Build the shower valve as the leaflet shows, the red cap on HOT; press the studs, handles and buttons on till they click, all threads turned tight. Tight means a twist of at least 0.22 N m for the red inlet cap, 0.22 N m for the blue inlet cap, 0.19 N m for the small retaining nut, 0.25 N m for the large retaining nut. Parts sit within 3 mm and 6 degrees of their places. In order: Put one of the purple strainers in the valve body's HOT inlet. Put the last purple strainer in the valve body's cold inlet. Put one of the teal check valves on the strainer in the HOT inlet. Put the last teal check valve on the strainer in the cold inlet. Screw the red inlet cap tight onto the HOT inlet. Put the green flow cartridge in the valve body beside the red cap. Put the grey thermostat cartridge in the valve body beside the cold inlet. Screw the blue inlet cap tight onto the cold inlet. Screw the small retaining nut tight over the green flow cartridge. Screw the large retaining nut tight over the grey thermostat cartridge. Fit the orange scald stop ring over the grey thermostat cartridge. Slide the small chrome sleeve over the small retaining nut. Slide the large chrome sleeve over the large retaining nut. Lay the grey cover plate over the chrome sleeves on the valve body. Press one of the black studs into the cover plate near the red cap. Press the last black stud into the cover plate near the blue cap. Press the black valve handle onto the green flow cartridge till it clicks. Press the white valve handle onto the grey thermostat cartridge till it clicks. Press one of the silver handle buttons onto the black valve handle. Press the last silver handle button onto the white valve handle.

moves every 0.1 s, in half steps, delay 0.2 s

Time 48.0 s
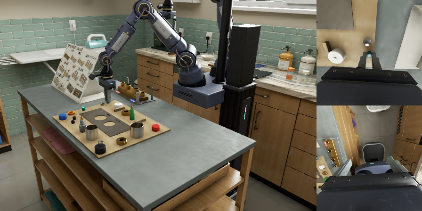C523 R514557697501600500576499565110e593498699 L432636593500600500441500581016e481518608

L524436547
L532450580
L537472607
L533482618
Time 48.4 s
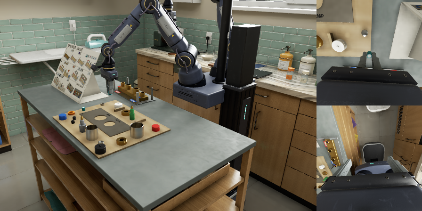C523 R515557697501600500576499565110e593498699 L435625600499600500441500581016e488511609

L527484621
L524484626
L524486624
L522492616
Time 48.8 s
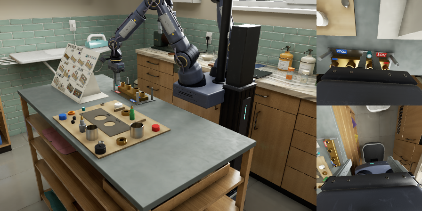C523 R514557697501600500576499565110e593498699 L441621625500600500441500581016e495506616

L518500600
L513512565
L507518531
L504514510
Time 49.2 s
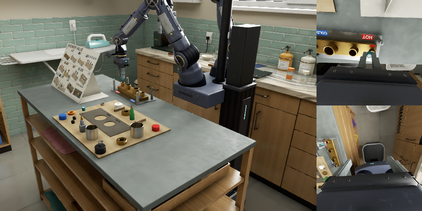C523 R514557697501600500576499565110e593498699 L445620649500600500441500581016e496506625

hold
hold
hold
hold
hold
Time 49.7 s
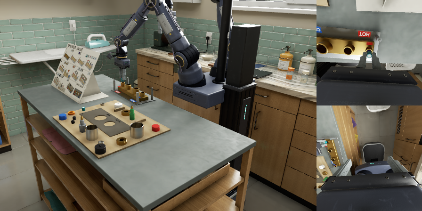C523 R514557697500600500576499565110e593498699 L446623651500600500441500581016e495507628

hold
L504500499
L504504499
L504508499
L502508500
L502508500
L502508500
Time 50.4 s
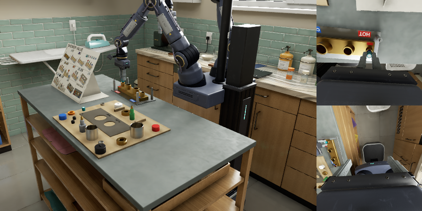C523 R514557697500600500576499565110e593498699 L446624651500600500441500581016e494508629

L504508499
L504508499
L502506500
hold
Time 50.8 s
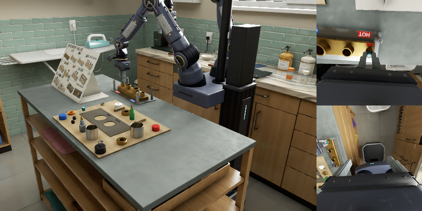C523 R514557697501600500576499565110e593498699 L446626651500600500441500581016e493508630

hold
L502498500500500500510
hold
hold
hold
